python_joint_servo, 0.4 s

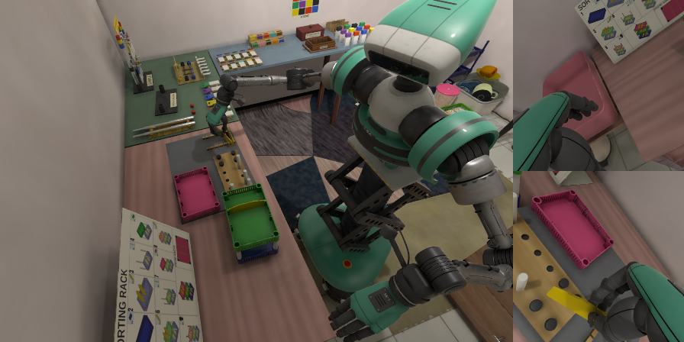R joints 37 58 -17 92 65 -78 -7, 535 -395 160, -14 -6 -99, 94 31 -15, 0, tips 15 39 124, 24 53 125, 6 53 125, -10 42 56, -22 41 51. L joints -5 57 34 123 62 -85 12, 426 418 236, 0 -1 -100, -100 1 0, 96, tips 15 12 123, 21 -106 124, 4 -106 125, -13 -107 122, -28 -104 102. Torso joints 247. Base. Camera 668 486 907, -20 -62 -76, -94 35 -4
right.servo_j([0.648, 1.011, -0.294, 1.604, 1.131, -1.367, -0.129])
right.gripper.move(0.000)
right.move_thumb(0.015, 0.039, 0.124)
right.move_index(0.024, 0.053, 0.125)
right.move_middle(0.006, 0.053, 0.125)
right.move_ring(-0.010, 0.042, 0.056)
right.move_little(-0.022, 0.041, 0.051)
left.servo_j([-0.094, 1.000, 0.589, 2.142, 1.086, -1.488, 0.202])
left.gripper.move(0.096)
left.move_thumb(0.015, 0.012, 0.123)
left.move_index(0.021, -0.106, 0.124)
left.move_middle(0.004, -0.106, 0.125)
left.move_ring(-0.013, -0.107, 0.122)
left.move_little(-0.028, -0.104, 0.102)
torso.move(0.247)
base.move(0.000, 0.000, 0.000)

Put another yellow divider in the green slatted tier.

right.servo_j([0.761, 0.879, -0.387, 1.713, 1.146, -1.433, -0.194])
right.move_thumb(0.015, 0.046, 0.121)
right.move_index(0.023, 0.049, 0.124)
right.move_middle(0.006, 0.049, 0.123)
right.move_little(-0.021, 0.040, 0.052)
